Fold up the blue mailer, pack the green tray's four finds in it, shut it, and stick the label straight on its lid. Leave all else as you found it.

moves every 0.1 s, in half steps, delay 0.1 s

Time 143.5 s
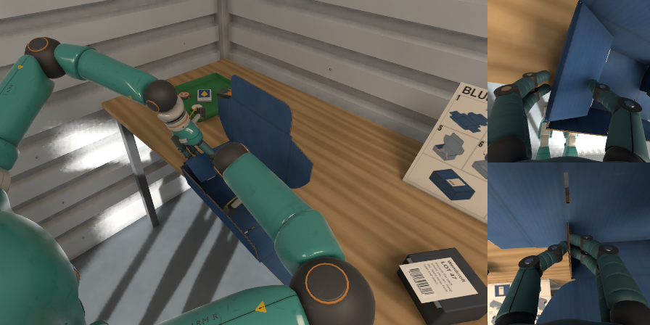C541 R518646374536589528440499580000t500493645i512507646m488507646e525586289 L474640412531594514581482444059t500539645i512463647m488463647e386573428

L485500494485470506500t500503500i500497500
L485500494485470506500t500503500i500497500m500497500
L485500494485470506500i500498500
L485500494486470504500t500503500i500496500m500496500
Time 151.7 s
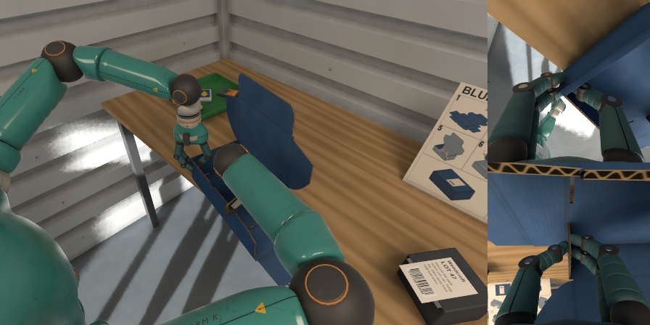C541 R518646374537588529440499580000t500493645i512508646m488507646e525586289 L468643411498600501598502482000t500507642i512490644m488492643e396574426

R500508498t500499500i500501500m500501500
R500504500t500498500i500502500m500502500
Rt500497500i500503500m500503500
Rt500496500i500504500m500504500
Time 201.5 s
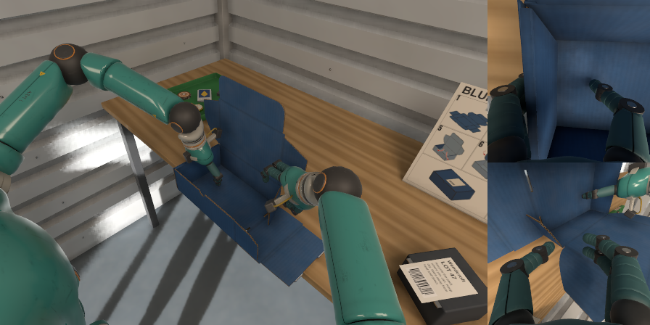C541 R521629372471568567452429552043t500470645i512529646m488529646e527593259 L477653411515596522567507426066t500541645i512458647m488458647e401575424

R511560511
R508556513 Lt500514500
R486538514 Lt500515500
R462516515
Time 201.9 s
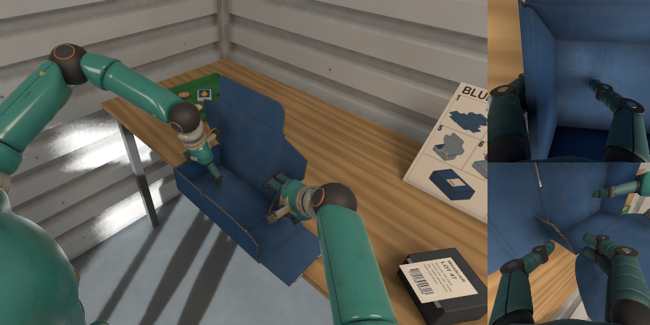C541 R521640374471568567452429552043t500470645i512529646m488529646e528597261 L477653412514596522567507426066t500541645i512458647m488458647e401575424

R452504522 L500526500t500515500
R456500534 Lt500515500e521498489
R467502544 Lt500515500
R479502553 Lt500515501
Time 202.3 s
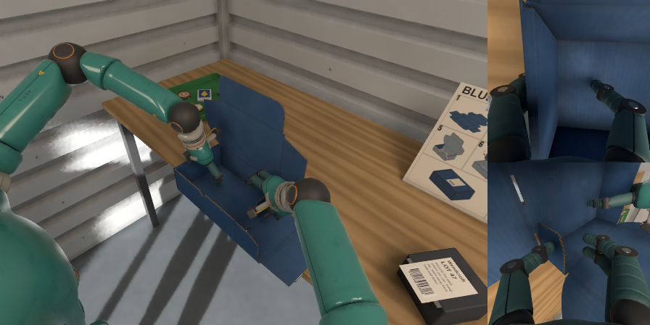C541 R511640381471568567452429552043t500469646i512529646m488529646e529597268 L477653412514596523567507426067t500542645i512458647m488458647e401574424

R491502558
R501502556e499500553
R507502537
hold
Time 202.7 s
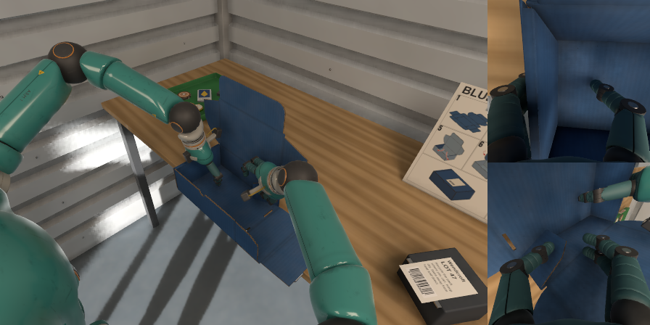C541 R510640392471569567452429552043t500469646i512529646m488529646e528597278 L477653412514596522567507426067t500542645i512458647m488458647e401574424

hold
hold
R502502502
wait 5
Lt500514501
hold
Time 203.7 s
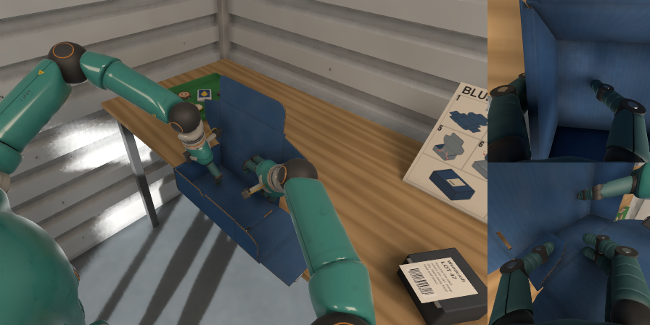C541 R510640392472568567452429552043t500469646i512529646m488529646e528597278 L477653412514596522567507426067t500542645i512458647m488458647e401574424

hold
R504502498
R501502476
R502502449
R514502438
R526500438
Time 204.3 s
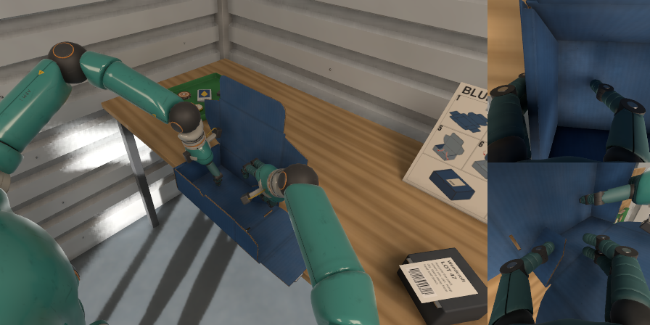C541 R510640384472568567452429552043t500469646i512529646m488529646e529597269 L477653412514596522567507426067t500542645i512458647m488458647e401574424

R525484444
R515464446498498500500
R493450442496496502500e487470447
R470450435497494504500e483466444
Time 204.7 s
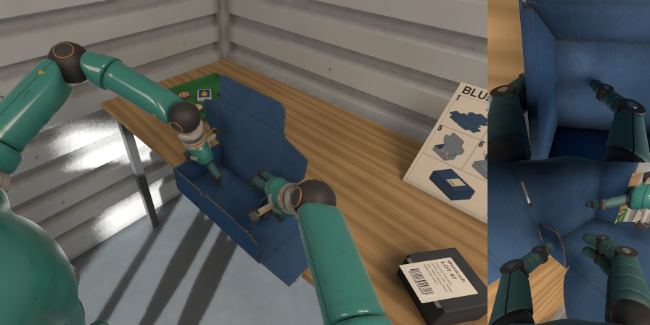C541 R514634371471569567451430552043t500469646i512529646m488529646e527593256 L477653412514596522567507426067t500542645i512458647m488458647e401574424

R451468430493490507500 Lt500514500
R440486427489486511500
R436494425489484511500
R439496429491486511500
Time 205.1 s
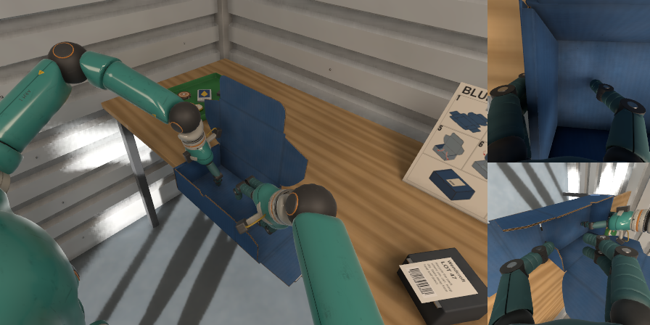C541 R502628355462570560452429552043t500469646i512529646m488529646e523589244 L477653412514596522567507426067t500542645i512458647m488458647e401574424

R460500455493490509500
hold
Lt500514501
hold
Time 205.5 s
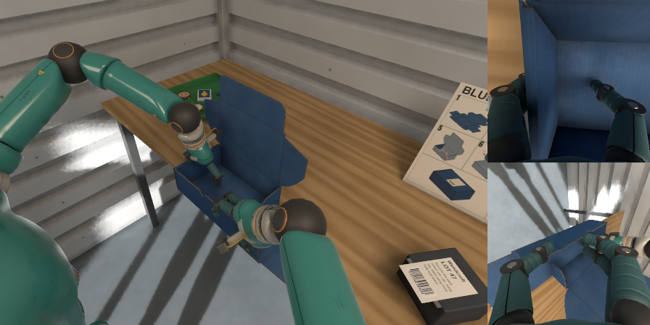C541 R494627347456571555452429552043t500469646i512529646m488529646e521589240 L477653412514596522567507426067t500542645i512458647m488458647e401574424

R502502502
hold
R504516501
R506546501
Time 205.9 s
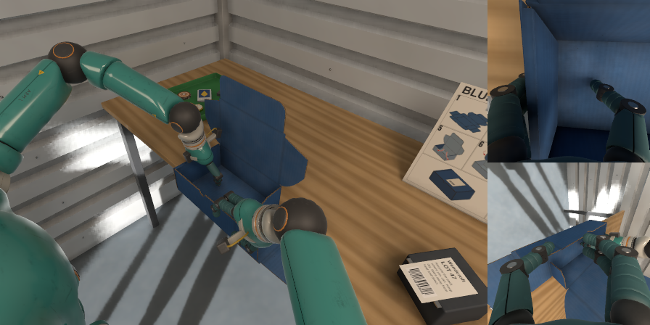C541 R494627347456571555452429551043t500469646i512529646m488529646e521589240 L477653412514596522567507426067t500542645i512458647m488458647e401574424

R510564503
R523558507
R538540515e508508515
R546520526
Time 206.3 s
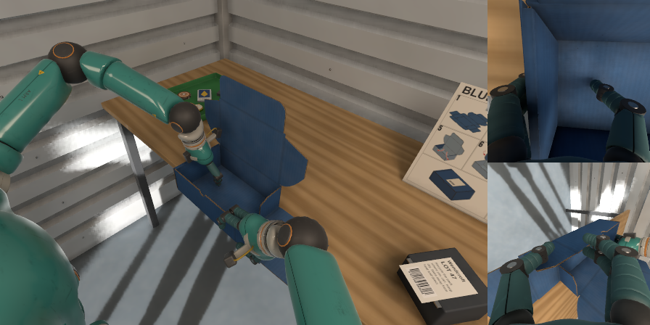C541 R498640348455570555452429552043t500469646i512529646m488529646e522592242 L477653412514596522567507426067t500542645i512458647m488458647e401574424

R547504538
R539502550
R525500557 Lt500513501
R510500561
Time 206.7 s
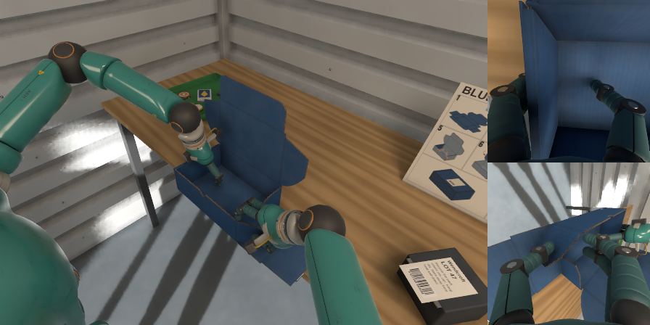C541 R506640357455571555452429552043t500469646i512529646m488529646e525594249 L477653412514596523567507426067t500542645i512458647m488458647e401574424

R496500561
R479500557
R466502549e506496546 Le517506494
R454502538
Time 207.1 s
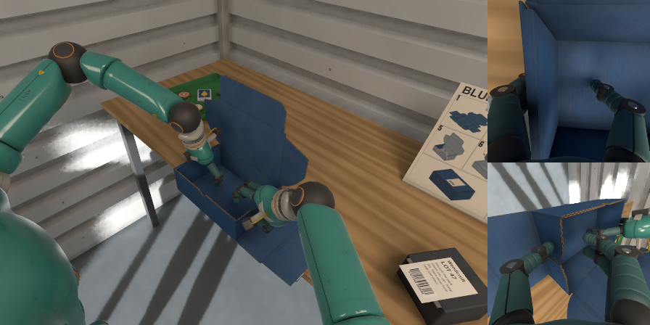C541 R502640370456571555452429552043t500469646i512529646m488529646e528596264 L477653412514596522567507426067t500542645i512458647m488458647e401574423

R445502525
R441504510
R452502500
R475502497
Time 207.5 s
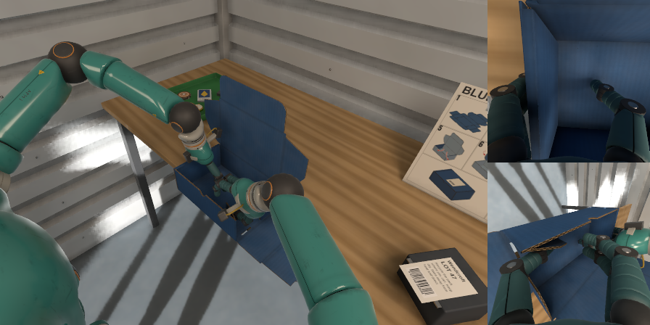C541 R490640373456571555451429552043t500469646i512529646m488529646e528595267 L477653412514596522567507426067t500542645i512458647m488458647e401574423

R496502499
Lt500512501
hold
hold
hold
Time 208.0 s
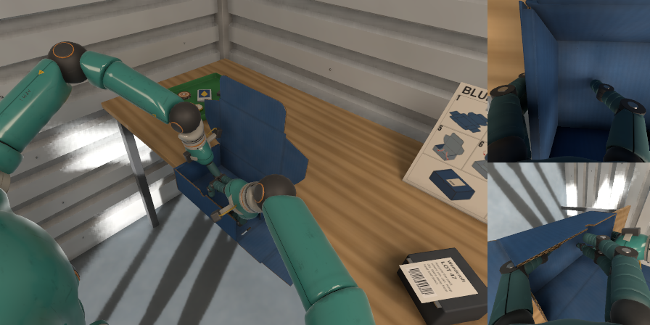C541 R489640373456571555452429551043t500469646i512529646m488529646e528595267 L477653412514596522567507426067t500542645i512458647m488458647e401574423

hold
hold
Rt500501499
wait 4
R516502502t500500501
R543502505
R562502498
R566500483e499502474
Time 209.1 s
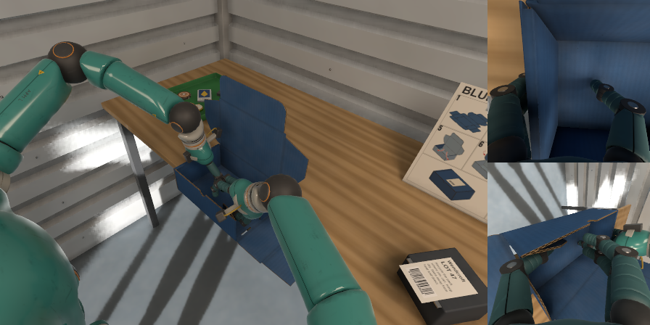C541 R495640373456571555452429551043t500470646i512529646m488529646e528596266 L477653412514596522567507426067t500542645i512458647m488458647e401574423

R564500464e495492460 Lt500511501
R560494446
R560496432502502502500t500493500i500508500m500508500
R563502421508504503500t500485500i500515500m500515500
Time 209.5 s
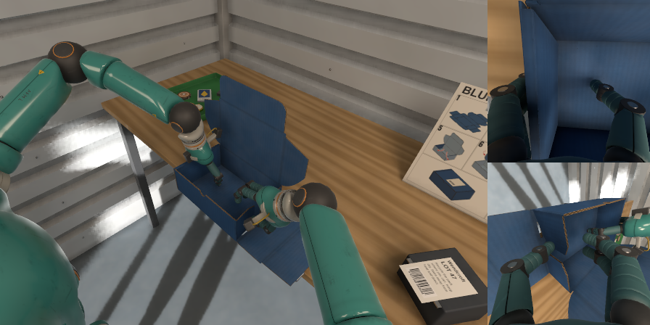C541 R508639363456570556452429551043t500469646i512529646m488529646e527595255 L477653412515596522567507426067t500542645i512458647m488458647e401574423

R562510416515506506500
R558516414519510510500
R549518425519510510500
R532512452513506506500
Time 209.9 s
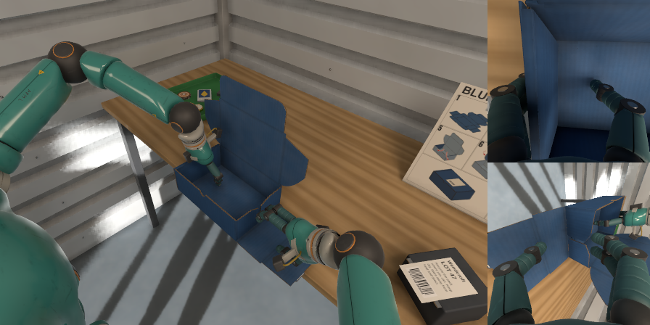C541 R520641345456561566459421545071t500455646i512543646m488543647e520594236 L477653412515596522567507426067t500542645i512458647m488458647e401574423

R519508475506502503500
R514508484504502501500
R516508482504502501500
R516506480504502503500
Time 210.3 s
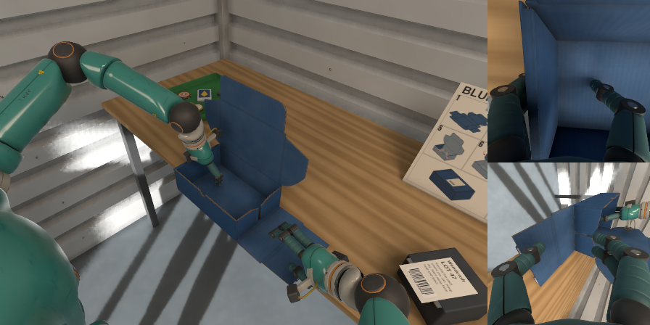C541 R524642339456556571462417541072t500455646i512544646m488544646e518593232 L477653412515596522567507426067t500542645i512458647m488458647e401574423

R516506480504502503500
R516508482504502503500
R514508482504502503500e494508487
R512508484504502501500e494516485
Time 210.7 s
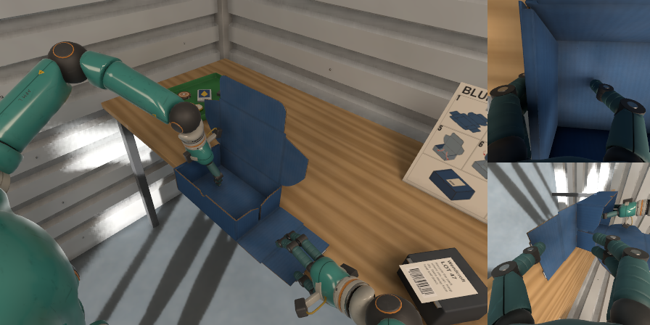C541 R527643334456552573464415539072t500455646i512544646m488544646e516593229 L477653412515596522567507426067t500542645i512458647m488458647e401573423

R510510487504502501500e497520488
R509508489504502503500e497522488
R510506487e494522485
R512504484502502502500e494518487
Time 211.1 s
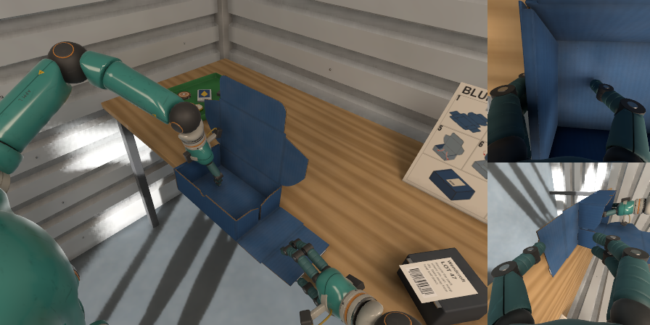C541 R529644331456549575466413536072t500455646i512544646m488544646e515598226 L477653412515596522567507426067t500542645i512458647m488458647e401574423

R512504486504502501500e495512489
R511506489504502501500e495512489 Lt500512501
R511508489502502502500e497512492
R511508489502502504500e497514492
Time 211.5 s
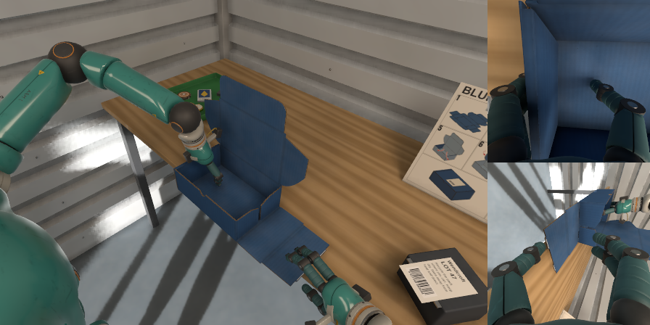C541 R530645328457547577467412535072t500455646i512544646m488544646e514600224 L477653412514596522567507426067t500542645i512458647m488458647e401574423

R511506489504502501500e495516489
R510506487504502501500e495516489
R510506487
R511506489502502502500
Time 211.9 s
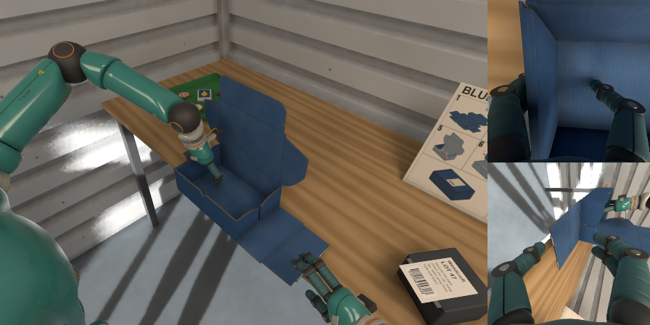C541 R533646325457544579469411533072t500455646i512544646m488544646e513603221 L477653412514596522567507426067t500542645i512458647m488458647e401573423

R512528486504502501500e497538490
R518566480504502503500e492590485
R518570482e493590491
R509538493e498546500
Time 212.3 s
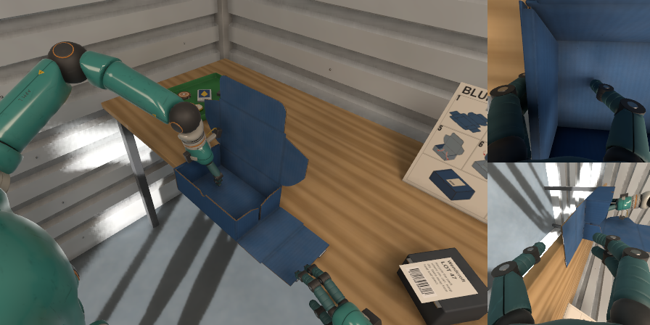C541 R535655321458541581471409531072t500455646i512544646m488544646e512617219 L477653412514596522567507426067t500542645i512458647m488458647e401573423

hold
hold
hold
R502536500e496540502
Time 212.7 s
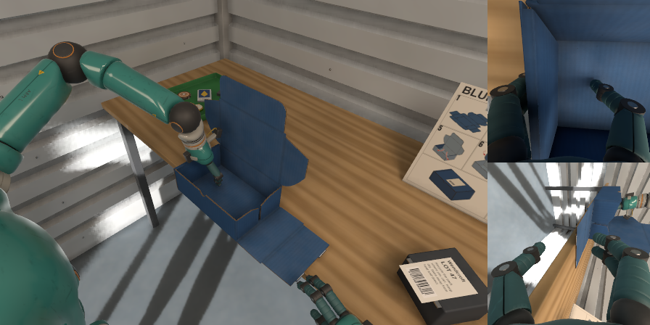C541 R536657320458541581471409531072t500455646i512544646m488544646e512618219 L477653412515596522567507426067t500542645i512458647m488458647e401574423

R502568502e491578507
R497574508e487586512
R490562515e488574514
R481540523e491546509
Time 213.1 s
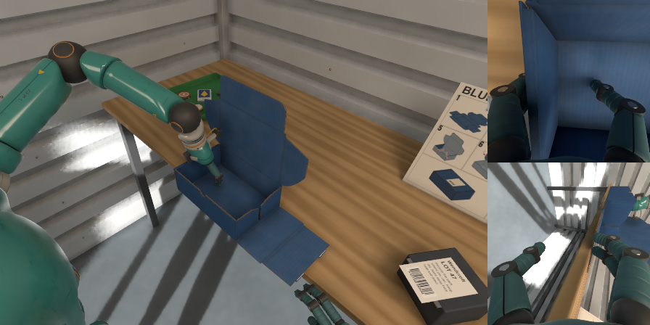C541 R535669321458541581471409531072t500455646i512544646m488544646e509635221 L477653412514596523567507426067t500542645i512458647m488458647e401573423

R475512527
R483472522498498496500
R490440513495498495500
R492424513493500495500
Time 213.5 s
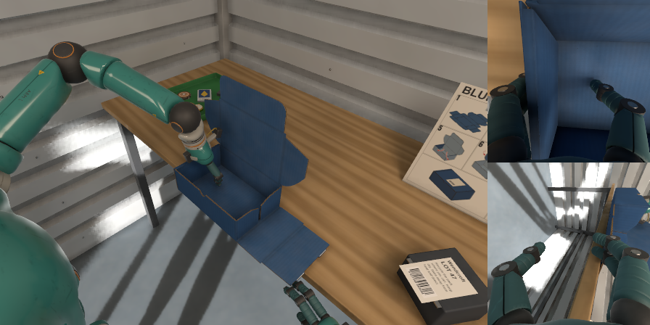C541 R530668326458543580469410531072t500455646i512544646m488544646e510633221 L477653412514596522567507426067t500542645i512458647m488458647e401574423

R488424516494500497500e513436494
R482428520496500497500e512436497
R477432527495500495500
R478436537493500495500m500502500
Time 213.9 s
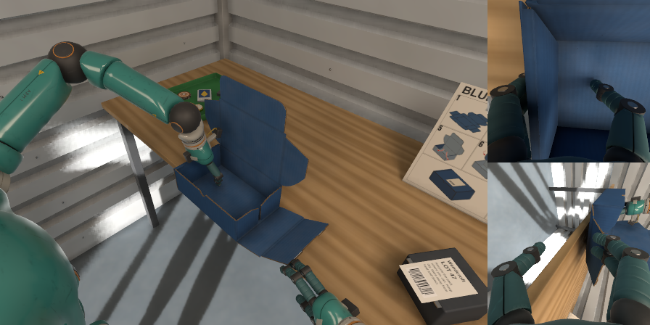C541 R527652329460548578466413535072t500455646i512544646m488543646e512619221 L477653412514596522567507426067t500542645i512458647m488458647e401574423

R482442549493500495500
R483454561495500495500
R485468568496500497500
R483480575494500497500
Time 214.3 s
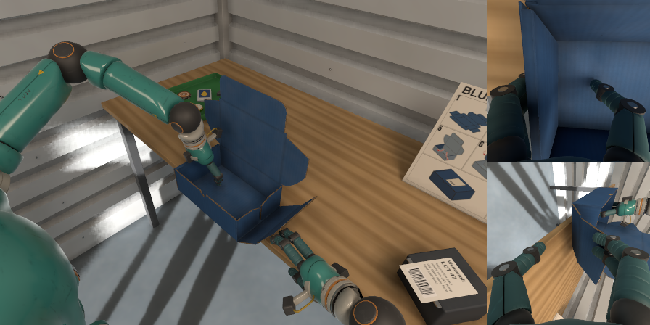C541 R523640341462553576462416539072t500455646i512543646m488545646e518614229 L477653412514596523567507427067t500542645i512458647m488458647e401574423

R482490577493500495500m500499500
R478498577493500495500i500502500
R475504572493500495500t500503500i500498500m500496500
R475502554493498495500t500505500i500496500m500496500
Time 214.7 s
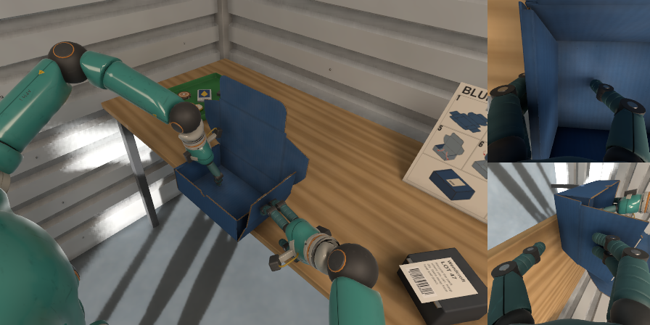C541 R518638357464558573459420543072t500455646i512543646m488544646e524618244 L477653412514596523567507427067t500542645i512458647m488458647e401574423

R478496535494496497500t500512499i500491500m500491500
R479498529492494499500t500519497i500485499m500486499
R477506529490494499500t500520496i500485498m500484498
R475514529483494494500t500497500i500501501m500499500 L498526498503500508500
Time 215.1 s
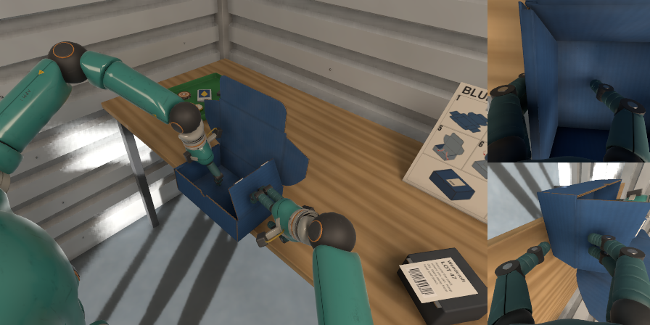C541 R513637364462562569456423546046t500470644i512532645m488533646e527619254 L477653412514596523568507427067t500542645i512458647m488458647e401574423

R477522527478494489500t500494502i500502502m500501501 Lt500511500
R481524523474494483500e510480559
R486524520469494480500t500499501
R492518515467496478500t500505500i500496500m500497500
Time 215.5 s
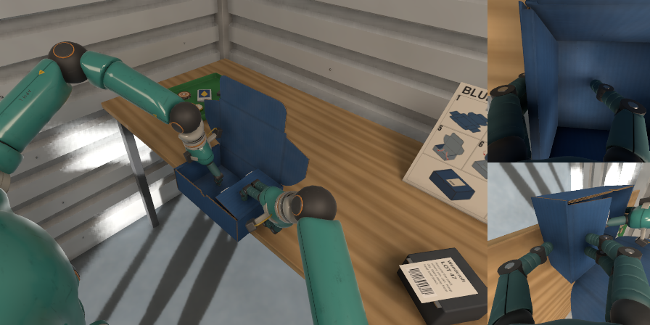C541 R508641369466576556447436555049t500467645i512534646m488532647e529615267 L477653412514596523568507427067t500542645i512458647m488458647e401574423

R493514511469498476500t500506499i500494499m500496499 Lt500511501
R495510507469498476500m500495499
R497510506469498476500t500505499i500495499m500495499
R499514506469498476500i500496500
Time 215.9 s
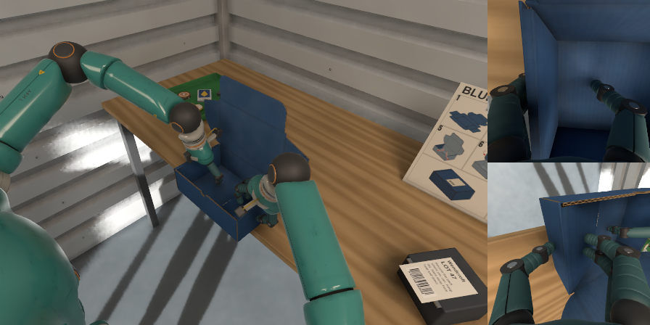C541 R507643371480591535437460566041t500471645i512530646m488529646e529609281 L477653412514596523568507427068t500542645i512458647m488458647e401574423

R499514504469500476500m500498500
R499516504469500478500 Lt500511502
R499516504469500478500t500503500i500497501m500497501
R499518504469500476500 Lt500510502
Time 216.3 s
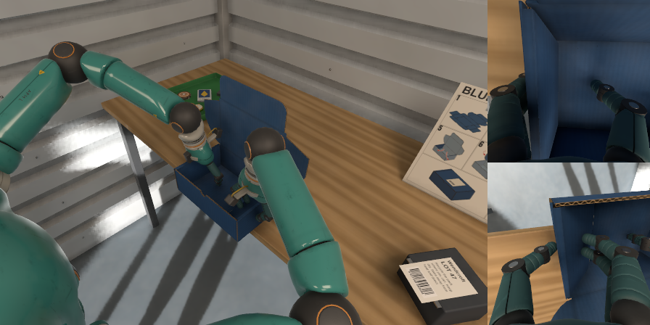C541 R507645371497599513432488572036t500474644i512527646m488527645e526605295 L477653412514596523568507427067t500542645i512458647m488458647e401573423

R499518504471500475500t500503500i500497500m500497500e477468559
R499518504471500475500t500504500i500496500m500496500e473452558
R499518504470500474500t500505499e469450556
R497518506470500474500t500505499i500496500m500496500e463452561
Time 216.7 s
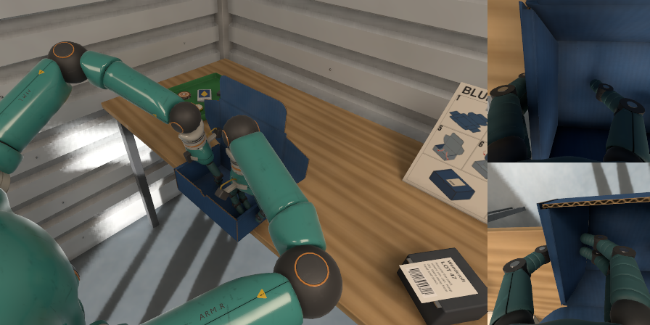C541 R507648371516598491433518572031t500476645i512524646m488524646e520596307 L477653412514596523568507427067t500542646i512458647m488458647e401573423

R497516506473500477500t500507498i500496499m500496499e460460553
R501512504484500488500t500509498i500496499e475472529
R502508502t500511497i500496499m500496499e489482511 Lt500511500
R504506499t500512497e498486498
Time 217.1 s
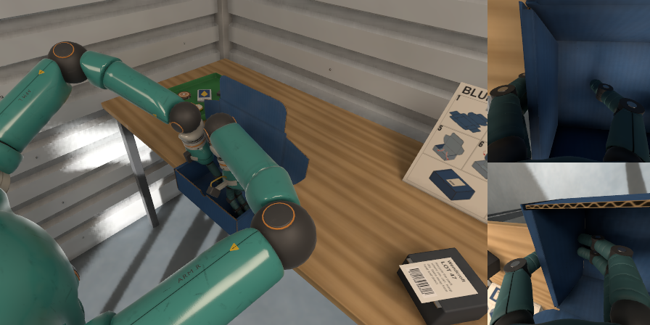C541 R507649371530593477437538568029t500476645i512522645m488521645e514589315 L477653412515596522568507427067t500542646i512458647m488458647e401574423

R504506499i500495499m500495499e498486498
R504506498t500512497i500493499m500493499e500496500
R506506497t500512496i500492498 Lt500511501
R506506497t500513496i500491498m500491498
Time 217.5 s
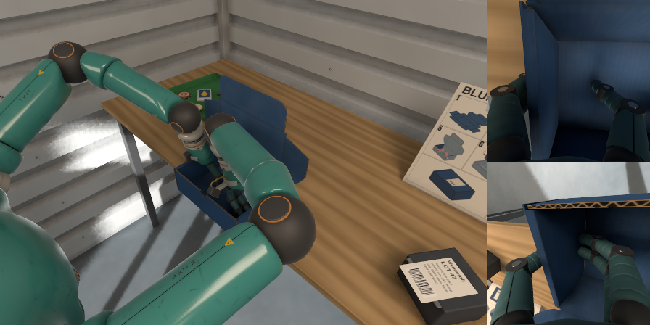C541 R507649371529593477436537568028t500478645i512523646m488522646e514587314 L477653412514596523568507427068t500543645i512458647m488458647e401573423

R506506497
R506504497t500513495i500489497m500489497
R506504497t500515495i500487497m500487497
R506504497
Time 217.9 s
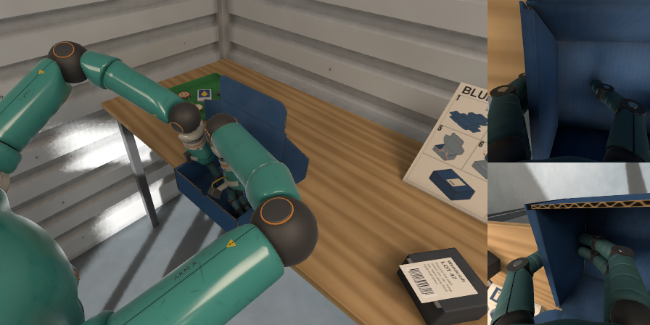C541 R507649370529593477436537568026t500480645i512523646m488522646e515587313 L477653412514596523568507427068t500543645i512458647m488458647e401573423

R506506497t500515494i500486496m500486496 Lt500510501
R504508498t500516493i500485495m500485495
R504512499t500516493i500485495m500485495
R504514499
